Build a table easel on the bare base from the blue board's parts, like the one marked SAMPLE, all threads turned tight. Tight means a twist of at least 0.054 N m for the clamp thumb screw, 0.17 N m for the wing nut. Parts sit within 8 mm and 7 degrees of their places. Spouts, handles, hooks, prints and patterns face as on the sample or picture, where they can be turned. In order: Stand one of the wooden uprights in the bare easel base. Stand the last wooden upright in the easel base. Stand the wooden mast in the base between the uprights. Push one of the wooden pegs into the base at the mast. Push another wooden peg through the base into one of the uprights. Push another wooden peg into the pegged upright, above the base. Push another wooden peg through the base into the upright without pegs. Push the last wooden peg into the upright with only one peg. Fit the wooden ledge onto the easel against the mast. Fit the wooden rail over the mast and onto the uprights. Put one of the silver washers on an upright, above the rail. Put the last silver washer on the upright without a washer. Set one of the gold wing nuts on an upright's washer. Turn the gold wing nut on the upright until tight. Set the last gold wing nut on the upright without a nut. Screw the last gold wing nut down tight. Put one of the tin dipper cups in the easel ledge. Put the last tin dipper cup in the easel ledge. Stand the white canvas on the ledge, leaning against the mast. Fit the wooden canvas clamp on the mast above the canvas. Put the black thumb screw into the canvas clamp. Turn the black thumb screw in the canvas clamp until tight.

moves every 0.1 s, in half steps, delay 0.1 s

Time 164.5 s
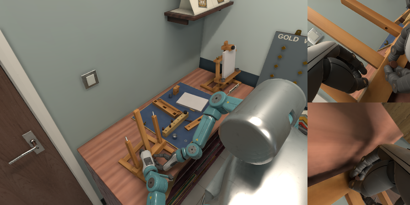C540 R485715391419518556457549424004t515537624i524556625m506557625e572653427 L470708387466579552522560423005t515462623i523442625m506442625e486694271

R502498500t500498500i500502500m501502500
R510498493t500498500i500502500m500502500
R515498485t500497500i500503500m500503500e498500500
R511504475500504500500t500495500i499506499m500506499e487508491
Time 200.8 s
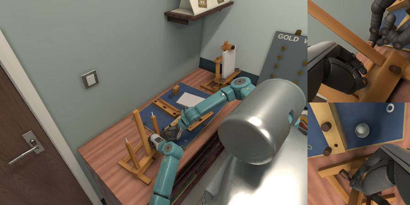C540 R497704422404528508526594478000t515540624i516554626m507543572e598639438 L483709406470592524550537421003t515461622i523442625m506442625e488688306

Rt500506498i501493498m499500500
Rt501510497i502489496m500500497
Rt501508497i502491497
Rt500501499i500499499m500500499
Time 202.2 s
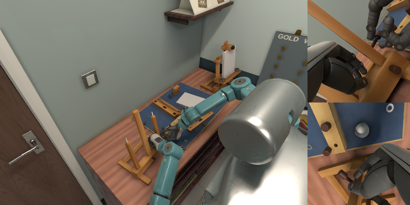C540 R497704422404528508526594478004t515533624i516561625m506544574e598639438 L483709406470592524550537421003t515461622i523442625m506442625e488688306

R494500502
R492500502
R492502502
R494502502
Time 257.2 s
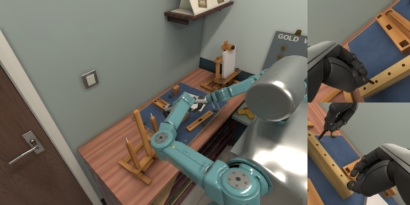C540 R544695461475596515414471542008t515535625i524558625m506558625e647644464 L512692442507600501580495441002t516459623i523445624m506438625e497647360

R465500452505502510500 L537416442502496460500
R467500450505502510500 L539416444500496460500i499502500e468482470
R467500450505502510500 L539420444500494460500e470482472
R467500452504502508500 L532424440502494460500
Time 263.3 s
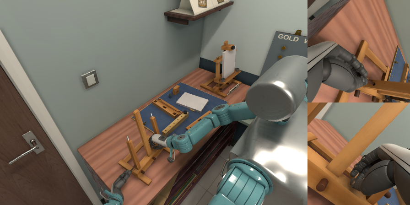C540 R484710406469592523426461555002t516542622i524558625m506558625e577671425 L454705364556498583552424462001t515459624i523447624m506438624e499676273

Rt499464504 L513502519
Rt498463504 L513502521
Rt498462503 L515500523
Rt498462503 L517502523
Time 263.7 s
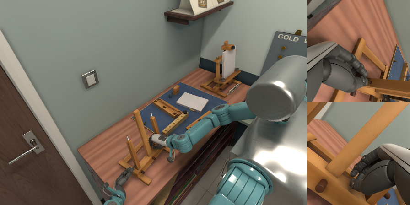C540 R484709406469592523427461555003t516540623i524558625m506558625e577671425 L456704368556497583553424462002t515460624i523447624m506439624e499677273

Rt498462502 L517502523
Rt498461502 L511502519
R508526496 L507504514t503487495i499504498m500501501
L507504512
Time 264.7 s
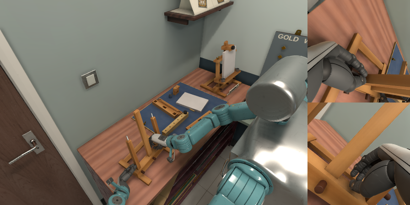C540 R484709406469592523427461556005t516538622i524558625m506558625e577671425 L460704372556497583552424462000t513456622i523448623m506447622e500678274

Rt498463503 L498504506t507470483i497511495
Rt498464504 L498506508i497509496
Rt498465504 L499504510t506471483m498509495
L501504512i497512494
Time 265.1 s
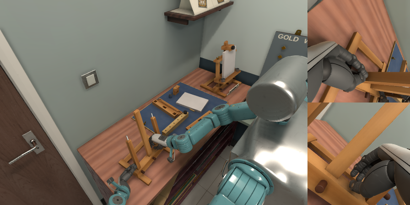C540 R484709406469592523427461555006t515537623i524558625m506558625e577671425 L460704372557497582552424462000t514453621i523451622m507449621e500678274

Rt499465503 L503504514t506470483i496511495
Rt500465502 L503506514m499510495
hold
Rt501465502 Li498512494
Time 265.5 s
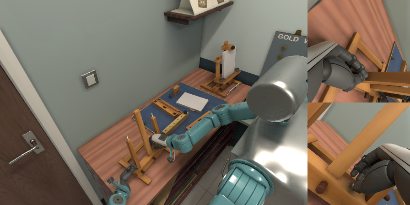C540 R484709405468592523426461555006t514538624i524558625m506558625e577671425 L460703372556498583553424462000t514452621i522451623m506448621e500678274

hold
Rt502465503 Lt505471483
L498506508498500500500t502483490i495504497m498504497
L494506504496504500500t500505500i497492501m499494501
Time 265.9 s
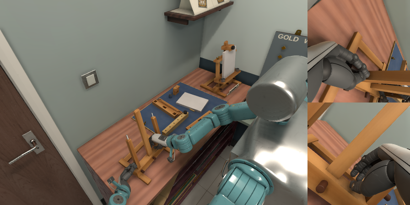C540 R484709406469592523426461555006t514538623i524558625m506558625e577671425 L461704373556498583552424462000t516451621i526452622m508448622e500678274

Rt503465503 L492506502496506502500t499521503i498482503m500486503
L492508498494506502500t500522504i499483503m500485504
L494506496t500521503i500481503m500487503
L494502496498504502500t500511501m499491502
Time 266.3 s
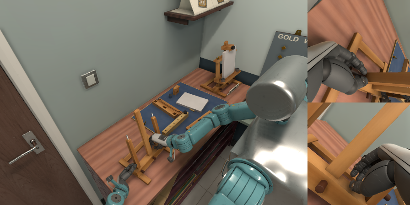C540 R484709406469592523426461555006t515537623i524558625m506558625e577671425 L460704372559501581552424462012t515465623i524439625m507438624e498677275

L494504496t500503500i500497500m499493501
Rt503466502 L494506498498502500500i500502500m499494501
hold
L498506498i500502500
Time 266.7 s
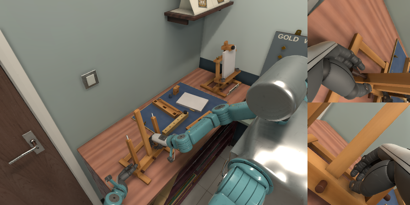C540 R484709406469592523426461555006t515537623i524558625m506558625e577671425 L459704372561502579552424462028t515475625i524430626m506433625e497677276

L496506494
L491506490
Rt503467504 L487506483m500495501
L485502479
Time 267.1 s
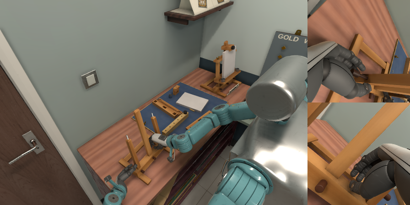C540 R484709406469592523426461556007t515537622i524558625m506558625e577671425 L458704371561502579553424462028t515475625i524432626m506430625e497676276

L481500477m500502500
L478500475m500504500
Rt504468504 L478500473
Rt504469505 L478500475
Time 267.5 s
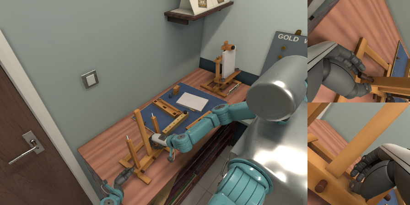C540 R484709406469592523426461556007t515537622i524558625m506558625e577671425 L455704366561502579552424462029t515475625i524432626m506429626e497675275

Rt504470505 L485498477
Rt504471505 L493496478
Rt505471504 L505494480
L513492485
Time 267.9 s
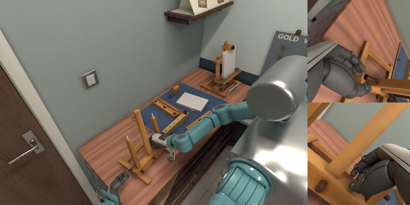C540 R484709406469592523426461555006t515538623i524558625m506558625e577671425 L452703361561502579552424462028t515475625i524432626m506431626e496674273

L513492489
L510496493
hold
hold
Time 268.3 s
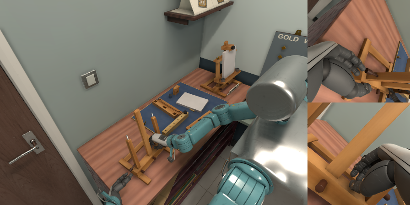C540 R484709406469592523426461555006t515538623i524558625m506558625e577671425 L455702359561502579552424462028t515475625i524432626m506431626e498673269

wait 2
Rt505470503
L496504500
hold
Rt504470504
hold
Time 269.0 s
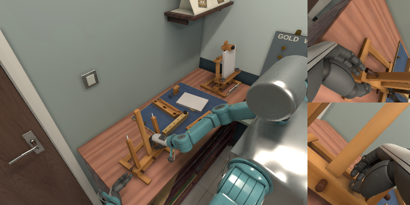C540 R484709406469592523426461555006t516538622i524558625m506558625e577671425 L455702359561502579552424462028t515475625i524432626m506431626e498673269

Rt504471504
Rt504472504
Rt504472505 L500508508
Rt504473505 L503514516
L505514518
Rt504473504 L505508516
L505504512
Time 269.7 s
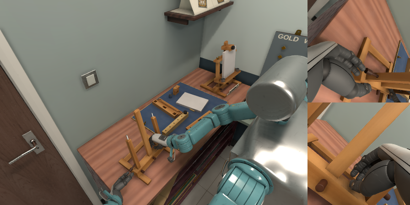C540 R484709406469592523426461555005t515539623i524558625m506558625e577671425 L456704361561502579552424462028t515475625i524432626m506431626e498674271

Rt503473504 L505500510
L509498512
L511496515
Rt504472504 L513496517
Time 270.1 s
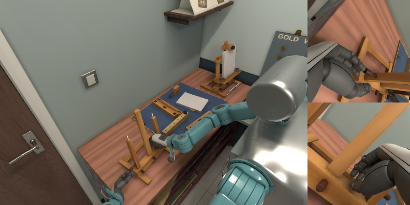C540 R484709406469592523426461555005t515539623i524558625m506558625e577671425 L456703363560502580553424462027t515475625i524432625m506431626e498675271

L513496517
Rt503472504 L513498515
L513498517
L513500517
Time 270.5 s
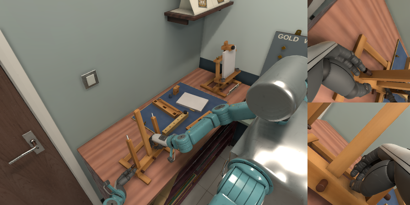C540 R484709406469592523426461555005t515539623i524558625m506558625e577671425 L459702366560502580553424462027t515475625i524432626m506431626e498675271

L511500517i501500500
L511500515
Rt504471504 L513500517m500501499
hold
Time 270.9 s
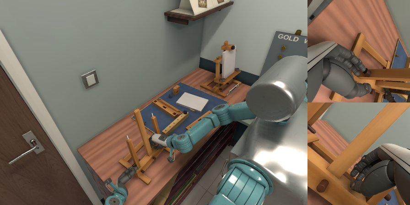C540 R484709406469592523426461555005t514539623i524558625m506558625e577671425 L460702367560503580553424463027t515475625i524433625m506431626e499675271

L513498515
Li501498501
hold
Rt506472504 L511500511t500503500i501495501m500497500
R504524498 L500502500t500508500i501488501m500491501
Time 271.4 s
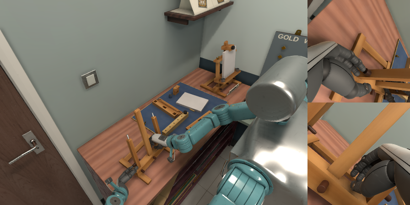C540 R484709406469592523426461555005t513538623i524558625m506558625e577671425 L460702368559503580553424464026t515475625i524433625m506433625e499675271

R500520500t507472504 L487500489t500509500i501484501m500490501
R496512502 L479490477498508504500i500484500m500493500
R492504502 L480474467495512510500i499496500
R490496503 L492456472493518518500i499503500
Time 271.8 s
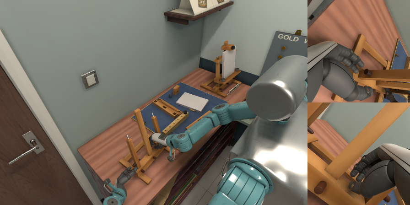C540 R484708407470592523426462556009t515535624i524558625m506558625e576670425 L458702366562504579553424462046t515482625i525419626m506423626e498674272

R492488500t505480502 L507440482491524525500t500501500
R504478494t503486502e495486510 L513432487490526527500
R519466485t501494501e493476518 L513434487488526527500
R537456474t498510500e495474522 L515434487488526527500
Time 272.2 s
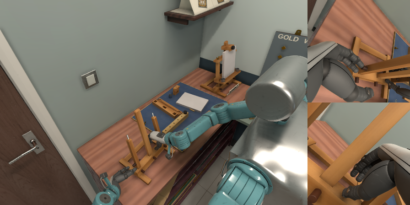C540 R483705407471593522426463556028t519516627i524558625m506558625e575668426 L459691360571519568559431458047t515484625i524421626m506423625e493666268

R548454463t496519498e499482516 L517432489490526527500
R544466467t496518497 L517434489489526525500
R529478478t498512497 L515434489489526525500
R513490489 L515434489490526527500
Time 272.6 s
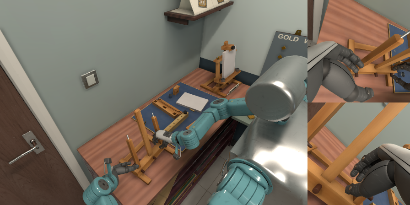C540 R491696400470593523426462555014t516529626i524558625m506558625e575665429 L463677357577539551563439452047t515484625i524422626m506423625e488656266

L517434489490526527500
Rt500501500 L517438489489526525500
L515442491489524523500
L512456493493518516500
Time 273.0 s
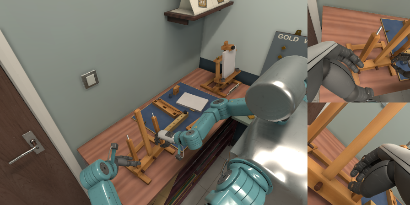C540 R493695399470593523426463555009t515535624i524558625m506558625e575665429 L466664354575558533565447445047t515484625i524422626m506423625e484648267

L508472496495510510500
L504486498
L500496500500502502500
hold
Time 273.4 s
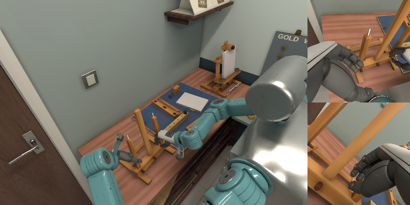C540 R493695399470593523426463555009t515535624i524558625m506558625e575665429 L468657353572566524564451441047t515484625i524422626m506423625e482645270

L500502500
R500498500
R500492500e509510489 L502492500e500492500
R500478500e519516477 L502478500e502480500
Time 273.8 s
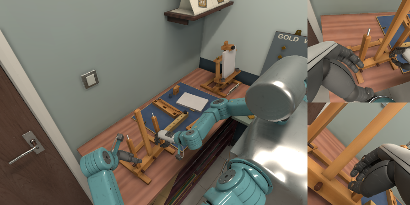C540 R493695399470593523426463555009t515535624i524558625m506558625e575665429 L468657353572566523564451441047t515484625i524422626m506423625e482645270

R502466498e524510469 L502464500e502468502
R502454498e524500465 L500454498e502462504
R500446500502500502500e522492463 L500446500e500460508
R500452502e520484469 L500452500e502460506
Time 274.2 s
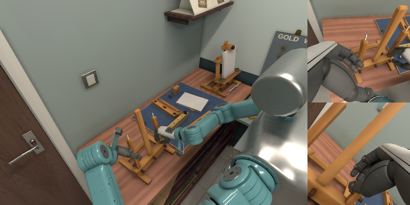C540 R493686399470593523426463555008t515535624i524558625m506558625e579667423 L468648352572566523564451441047t515484625i524422626m506423625e482639270

R500456502e516478471 L500454500e502460504
R500458500e514476473 L500458500e502462504
R500462498e513474475 L498462500e504464504
R500460500e513472475 L498460500e504462504
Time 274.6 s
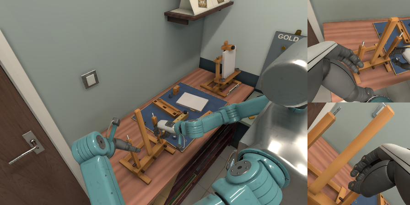C540 R493676399470593523426462555008t515535624i524558625m506558625e582662417 L468639352572566523564451441047t515484625i524422626m506423625e483631271

R498458502500500500500e513472475 L500460502e504460502
R500460500e512472473 L500458502e502460504
R500462500e512472471 L500460500e504462504
R500460500e512472469 L500460500e504460502
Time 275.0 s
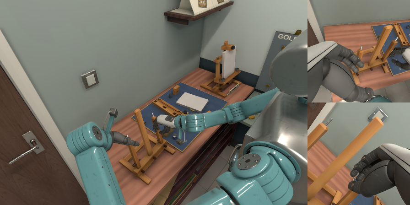C540 R493667399470593523426462555008t515535624i524558625m506558625e585656411 L468630353572566524564451441047t515484625i524422626m506423625e483622272

R500462500e514474465 L500462500e504462502
R500468500500500500500e516476463 L498468500e504464502
R500482500e516488461 L498482500e504474500
Re510500469
